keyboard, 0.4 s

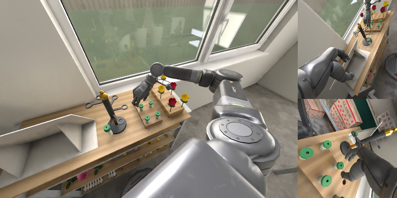R -50 461 410, -17 97 17, -70 0 -71, 46, tips 15 16 124, 24 77 125, 6 77 125, -10 40 66, -21 39 60. L -428 186 10, 0 100 0, -17 0 -99, 46, tips 15 -16 124, 24 -77 125, 6 -78 125, -10 -40 66, -21 -39 59. Base. Head -35 47. Camera 588, 0 73 69, 100 0 0

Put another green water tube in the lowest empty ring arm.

R> d1 f22 s2 x6 thumb 0 5 0 index 0 -3 0 middle 0 -4 0
